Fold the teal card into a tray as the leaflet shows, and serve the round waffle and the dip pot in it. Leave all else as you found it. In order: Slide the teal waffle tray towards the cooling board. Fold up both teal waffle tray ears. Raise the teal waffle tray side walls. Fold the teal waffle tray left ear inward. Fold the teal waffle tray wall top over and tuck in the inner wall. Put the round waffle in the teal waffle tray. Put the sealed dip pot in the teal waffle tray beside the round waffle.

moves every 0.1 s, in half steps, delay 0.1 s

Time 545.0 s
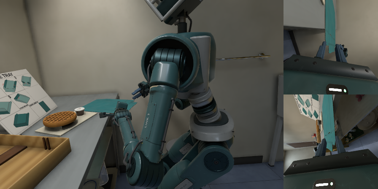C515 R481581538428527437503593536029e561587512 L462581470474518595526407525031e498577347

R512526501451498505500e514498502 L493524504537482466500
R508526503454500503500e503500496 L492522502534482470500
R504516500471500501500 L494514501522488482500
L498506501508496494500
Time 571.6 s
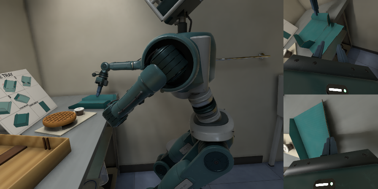C515 R417579549468591473517534593001e507527551 L468581509432544558569565532040e469562412

L511556508482540531500e476482483
L504560509484538530500e478480487
L489554510488532524500e479482488
L473544509488524517500
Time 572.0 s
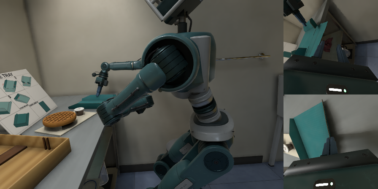C515 R417579549468591473517534593001e507527551 L470592511442538572557582502040e464559409

L452526511494514510500
L438508511
L456488506
L481468503
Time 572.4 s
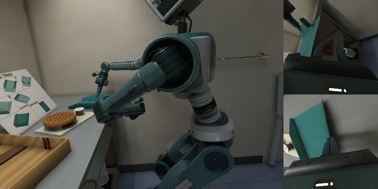C515 R417579549468591473517534593001e507527551 L461599514447537577549587492040e460555407

L496458500e482472500
L496452500
L490452503
L484454504
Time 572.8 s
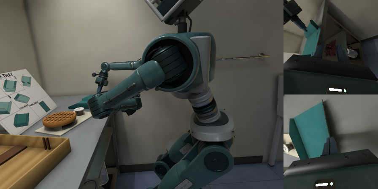C515 R417579549468591473517534593001e507527551 L458590514447537577549587492040e457550406

R499502498509500500500 L473458505
R499500498515500499500 L465462506
R501500497511500499500 L473478505
hold
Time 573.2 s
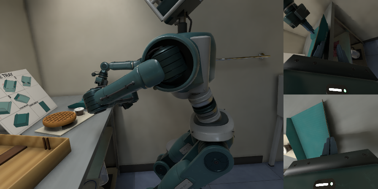C515 R417579549469592478518528594001e507526551 L453581515447537577549587492040e453544405

R500502500
hold
R500502500504498500500 L498498501
R499500498514498497500 L484488504
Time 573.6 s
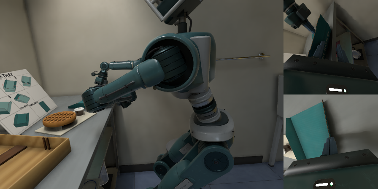C515 R417579549469593479518527595001e507526551 L452580515447537577549587492040e453544405

R499500494525500496500 L467476505
R499500494528500497500 L461474506e487470497
R499500494525498496500 L461478506499500498500
R500500496521498496500 L465488506496500484500
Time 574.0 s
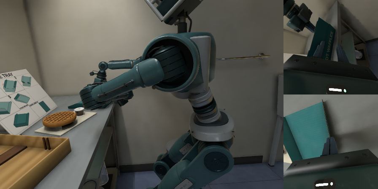C515 R417578548472596493518512598001e506524551 L446576516447537577549587492040e451540405

R500500496517500498500 L467494505495500471500
L470502504494500465500
R503502496504498498500 L479512502494500461500
L487518500492498462500
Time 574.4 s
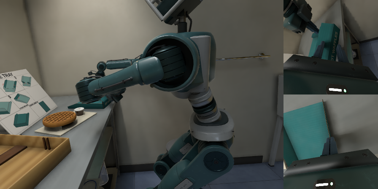C515 R416578548473596505519500598001e505523550 L439574517458550575567573489040e448532404

L495524498492498462500
R500500500 L499522498495500467500
L502516499495500476500
L505500497496500487500
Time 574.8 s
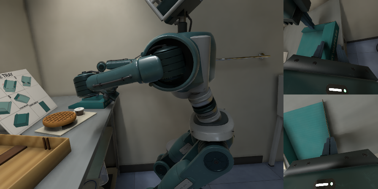C515 R416578547474596505519500598001e505523550 L438577517471562573583554487040e448528405

L508486498
L504490498499500494500
L500502500497500490497
L498512501496500488500
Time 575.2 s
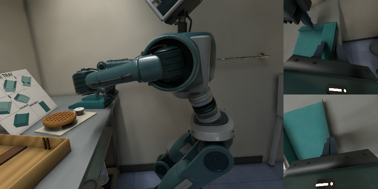C515 R416578547474596505519500598001e505523550 L439575517475564572586549486040e447526404

L496518502497500486500e500492504
L496518500497500481500
L499516498497500481500
L502510499496500488500
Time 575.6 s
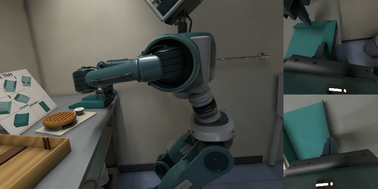C515 R416578547474596505518500598001e505523550 L438577517482568571591540485038e447525405

L500506500497500495500
hold
hold
L500508500494500483496
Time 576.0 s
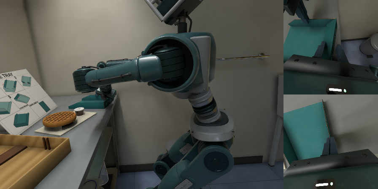C515 R416578547474596505518500598001e505523550 L438578517486569570593534485037e447525406

L497512499489498465500
L496510500486498458496
L496510500483498457500
L498508501482500455500
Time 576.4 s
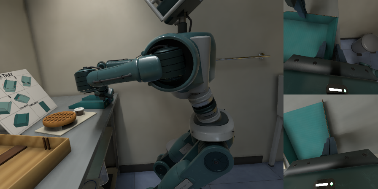C515 R416578547474596505518500598001e505523550 L438580517500576565598513484030e448526408

L502506499479502454500
L504504500479502459500
L503502501482502464500
L504500500487502473495
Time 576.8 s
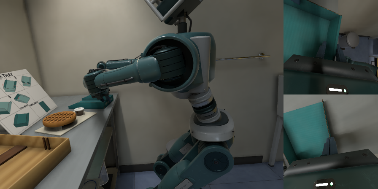C515 R416578548474596505519500598001e505523550 L438581517527580554596478484030e454529420

L506500499494500487500
L506500499
L506502499500500500495
L508504498
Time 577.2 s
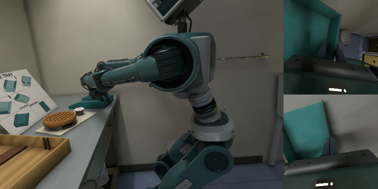C515 R416578548474596505519500598001e505523550 L439581517537579549593466485027e459528427

L508504498499500498495
hold
L502506499500500500495
L502504499
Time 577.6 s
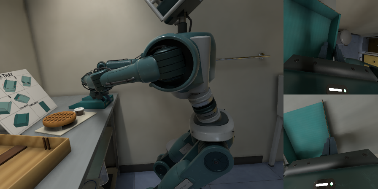C515 R416578547474596505518500598001e505523550 L440580517537579549593466485020e458529425

L500506500499500498495
hold
L497506499500500500495
hold
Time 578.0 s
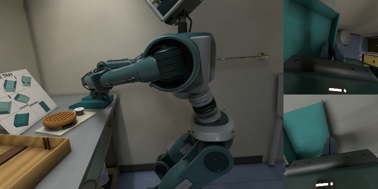C515 R416578548474596505518500598001e505523550 L441580517537579549593466485016e458529425

L497506499500500500495
L497506499499500498504
hold
hold
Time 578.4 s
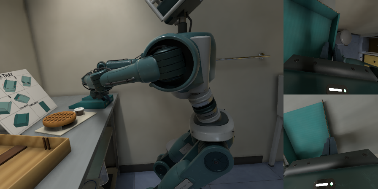C515 R416578548474596505518500598001e505523550 L441580517537579549593467485016e458529425

L499512498499500498506
L499520498
L499526498
L499534498
L499538498
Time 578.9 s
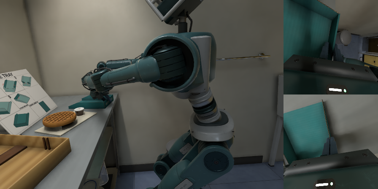C515 R416578548473596505518500598001e505523550 L441581517537578550593466484017e458529426

L497538499497500499506
hold
L496532497497500499506
hold
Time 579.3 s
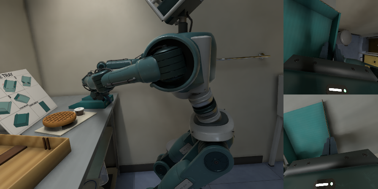C515 R416578548474596505518500598001e504523549 L441582517537579550593466485018e459530426

hold
R498504501
hold
hold
hold
R496504502
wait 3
R496504502500500500524 L496526497499500498512
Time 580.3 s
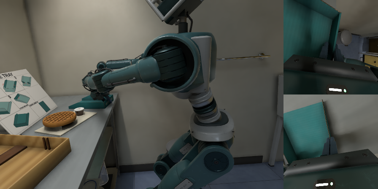C515 R416578548474596505518500598001e504523549 L441582517536579550593467485018e459530426

L495510498
L490494498
R499504503 L487494497
R503494501 L498490501501500502500
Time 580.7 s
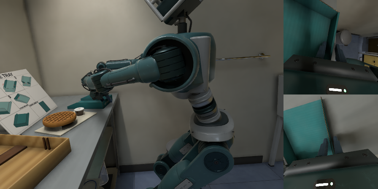C515 R416579548474596505518500598025e504523549 L440581517537579549593466485030e458529426

R504468498 L500468500504500509500
R501446497 L498442501508500516500
R502434499 L497430499511498521500
R503434496499500503535 L500430496512496519530e468464454
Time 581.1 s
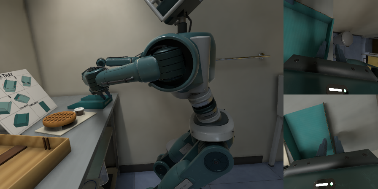C515 R416568547474596505518500598025e505519550 L440570517528580554596477484030e452525418

R500432478500508518500 L499434480513492504500e469470437
R500432451499516534500 L496438462516486492500
R503446422491518540500 L492448435512478487500
R505466403479516539500e534508523 L489460411505474488500
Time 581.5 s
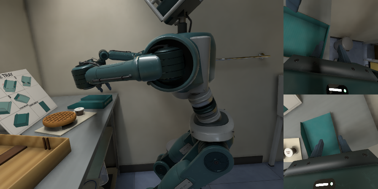C515 R416555540457590508526504597053e509517554 L439558511523574563597478491052e447521407

R507484394471514535500 L486474397502474490500
R509494388465514533500 L485484394496474493500
R509506388463512530500 L483490390494472496500e503478389
R511512392462512526500 L483494390492472497500e511470392
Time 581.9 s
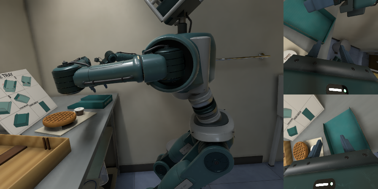C515 R417552516434575497532532589060e514521557 L436552488513573567596473512060e443518381

R511516392461512524500 L482496388490472498500
R511518394460514522500 L482500388491472500500
R511518396460516522500e490566467 L479502387490472503500
R511524398459516521500e489576456 L479502387488470504500
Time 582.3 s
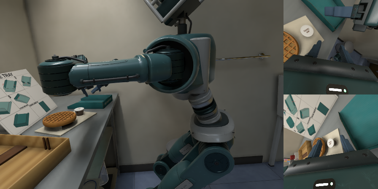C515 R419556493420559486532561572060e513533554 L432552463498577564590474534060e447513358

R512526400460518518500e490588445 L481502386489468505500
R512528404462520517500e492596430 L481504386490470507500
R513526406462522517500e497596419 L478502386491470509500
R514528408461524515500e504594406 L480502385489468510500
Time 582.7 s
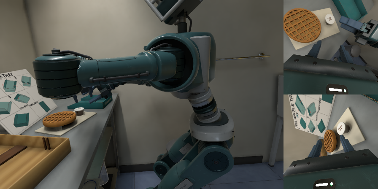C515 R421562470410541483530584546060e511552542 L428552438479581555581482556060e457510338

R513530411462526513500e510588394 L479500387490466512500
R514534412462528510500e516580385 L478502386491464513500
R515534419465530506500e520566383 L479502387490466516500
R513530428468530503500e519548390 L483498399493470517500
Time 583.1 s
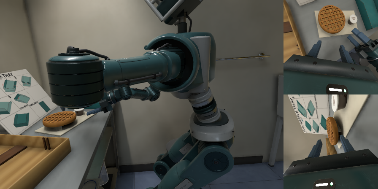C515 R425571448404528495528595510060e514574512 L423552409456581540562495579060e476510319

R509520455479520502500 L488498437496480511500
R504508482 L495500476497492504500
R501504497 L498500496
R500502500500500500500
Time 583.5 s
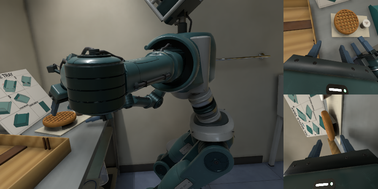C515 R426574442404527501527596499060e515578503 L421552401448579534554500584060e482511315

hold
hold
hold
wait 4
R478504505
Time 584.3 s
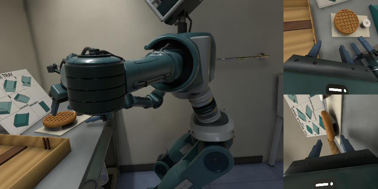C515 R426574442404527501527596499060e516578502 L422552401449579534554500584060e482511315

R455508509e492496493
R450510512e496500484
R454508510
R460506505 L502500499
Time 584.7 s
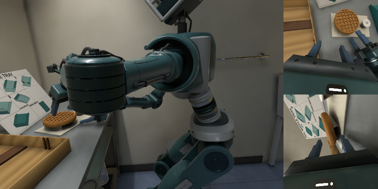C515 R416576444404527501527596499060e514577500 L422552401448579534554500584060e482511315

R464502500
R466500499
R469498500
R480498501
